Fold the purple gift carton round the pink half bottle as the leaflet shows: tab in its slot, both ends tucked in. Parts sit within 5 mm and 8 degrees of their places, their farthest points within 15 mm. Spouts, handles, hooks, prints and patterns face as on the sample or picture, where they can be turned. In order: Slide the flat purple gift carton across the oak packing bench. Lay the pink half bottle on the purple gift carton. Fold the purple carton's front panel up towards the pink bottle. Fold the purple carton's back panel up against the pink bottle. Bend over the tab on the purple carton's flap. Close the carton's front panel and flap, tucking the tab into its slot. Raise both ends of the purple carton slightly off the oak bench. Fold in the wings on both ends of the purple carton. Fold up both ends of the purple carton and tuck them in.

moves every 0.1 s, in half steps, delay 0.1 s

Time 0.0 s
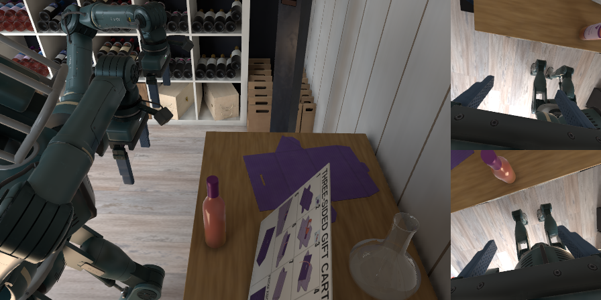C540 R450630392500600500489500401110e437590320 L455629465501600500489500401110e394593505

hold
B500501500
B500503500
B500507499
B499511499
B499514499
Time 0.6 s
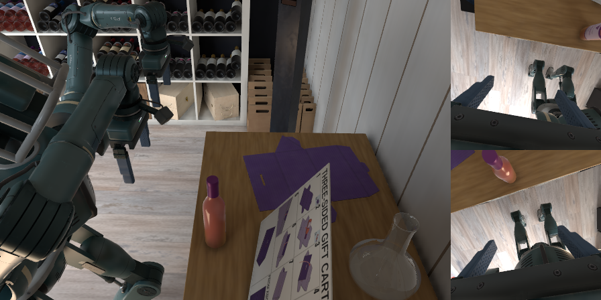C540 R451630393500600500489500401110e437590321 L455629466501600500489500401110e394593506

B499517499
B499520499
B498524498
B498526498
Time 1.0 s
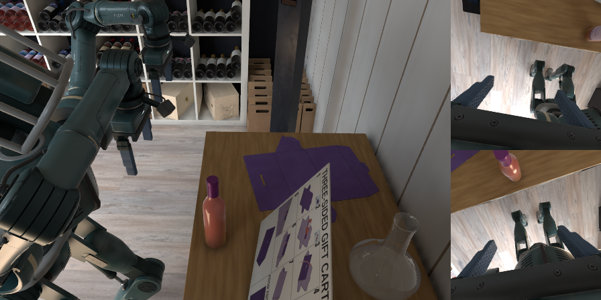C540 R451630400500600500489500401110e437590328 L455629472501600500489500401110e394593513

B498529498
B498531498
B498533497
B498535497
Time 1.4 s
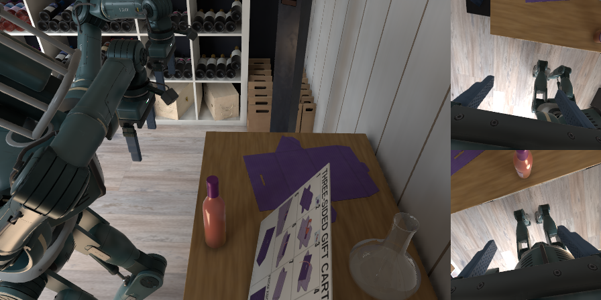C540 R451630411500600500488500401110e437590340 L456629484501600500488500401110e396593525

B498537497
B498538497
B497539497
B497540497
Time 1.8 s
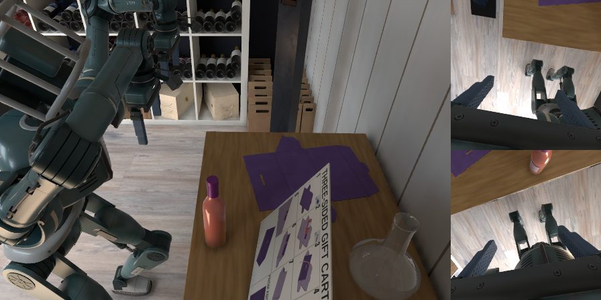C540 R452630426500600500487500401110e437590355 L458629499501600500487500401110e398593540

B497540497
B498540497
B498540497
B498539497
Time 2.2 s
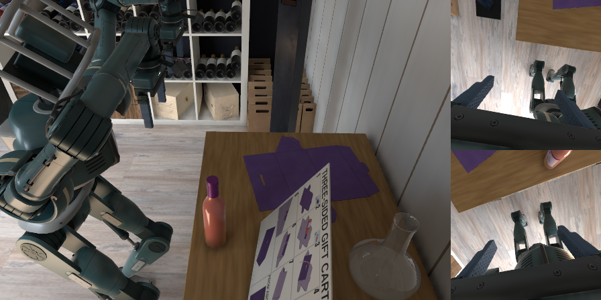C540 R453630443500600500487500401110e438590371 L460629515501600500486500401110e400593557

B497538498
B497537498
B498536497
B498534497
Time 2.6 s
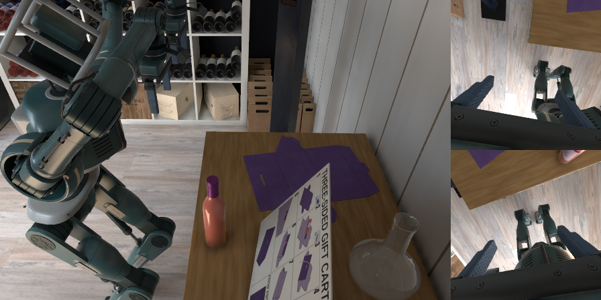C540 R455630461500600500486500401110e439590391 L461629533501600500485500401110e402593577

B498532498
B498530498
B498528498
B498525498
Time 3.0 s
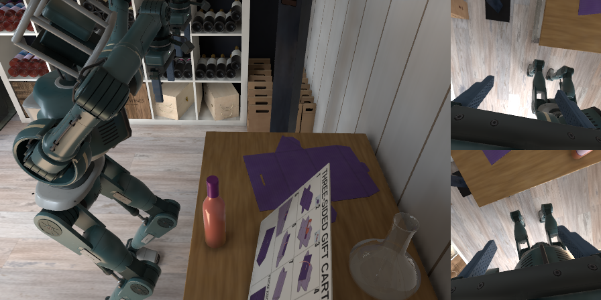C540 R456630472500600500485500401110e439590400 L463629544501600500485500401110e404593587

B499522498
B499519498
B499516499
B499512499
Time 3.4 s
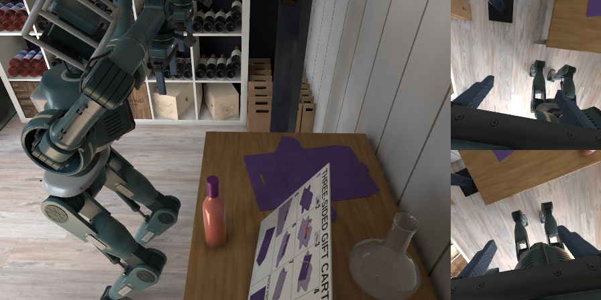C540 R457630481500600500485500401110e440590410 L464629554501600500484500401110e405593597

B499509500
B500505500
hold
hold
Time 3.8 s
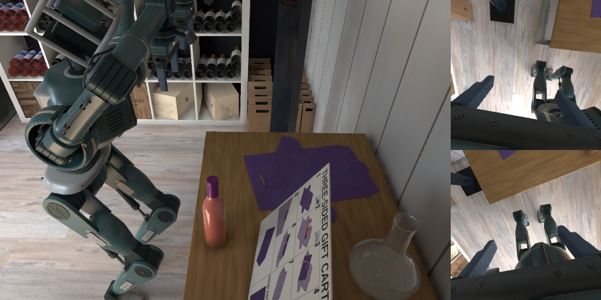C540 R457630485500600500484500401110e440590414 L465629558501600500484500401110e406593601

hold
hold
hold
hold
hold
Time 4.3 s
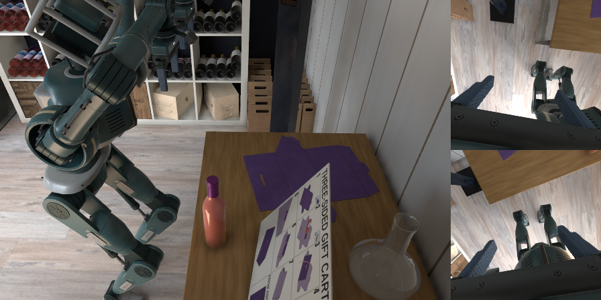C540 R457630485500600500484500401110e440590414 L465629557501600500484500401110e406593601

hold
L502502502498496500500
L501504506494492499500
L502506512490488499500
L504510517486482498500
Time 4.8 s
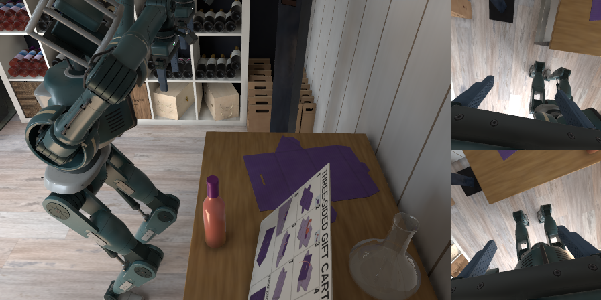C540 R457630485500600500484500401110e440590414 L465630558501600497488497401110e405594602

L506514519482478498500
L508518519478474499500
L510522519475472503500
L512526518471470504500
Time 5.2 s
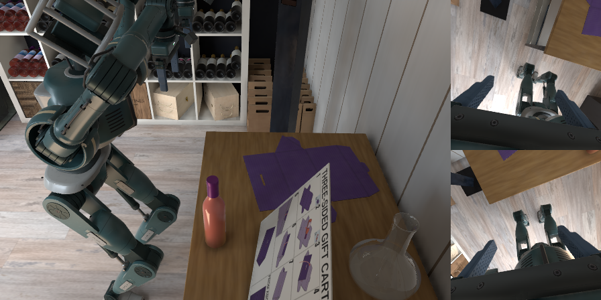C540 R457630485500600500484500401110e440590414 L466633562504599483505483402110e404601608

L515532512469468506500
L517538506467466508500e504572535
L523540497466468512500e514578534
L526542485466470516500e526580530
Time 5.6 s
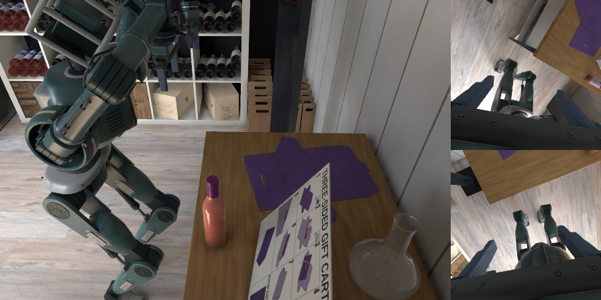C540 R457630485500600500484500401110e440590414 L470640565505592461529462412110e403615615

L528544473465474520500e537582523
L528544457467478522500e544582518
L529542445470482526500e557574509
L529538431474484529500e570568503
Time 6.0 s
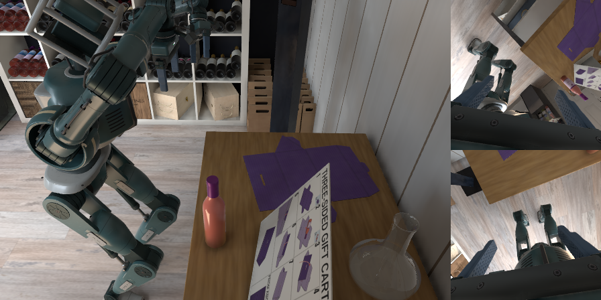C540 R457630485500600500484500401110e440590414 L477651556500579438553447433110e414636620

L527536419480488532500e580564492
Re500500498 L524530410486490532500e587550483
L522530408495488536500e590536475
L522528408505486537500e595520468
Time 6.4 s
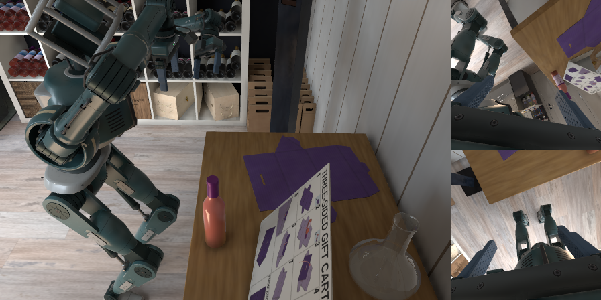C540 R457630485500600500484500401110e440590414 L481657540489570430568454443110e427645619

L522534410515482536500e594504460
Re500504500 L523534416528478532500e591490453
Re500500500 L524534426535472529500e583476448
Re500500500 L526532439539466523500e573466447
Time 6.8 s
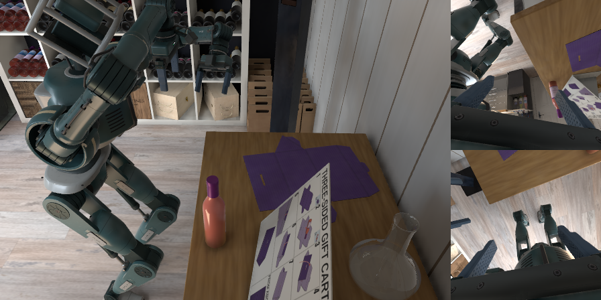C540 R457630485500600500484500401110e440590414 L486664522480576438584481449110e447647610

L528530451540464515500e563458446
L529526459541462507500e553454448
L530524468540462503500e545448447
L531518476536462499500e537448448
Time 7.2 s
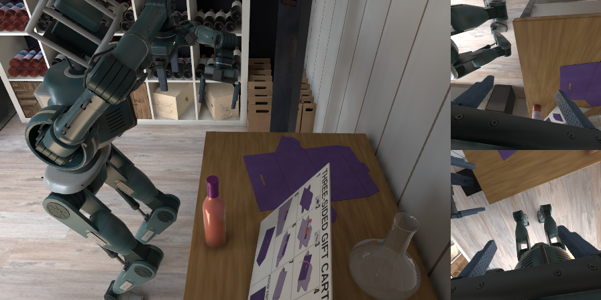C540 R457630485500600500484500401110e440590414 L492670511485590458596502471110e461639599

L530514484533464494500e528452453
L530510490530466490500e519454460
L529506494526468487500e515458464
L527502497522472489500e510460467
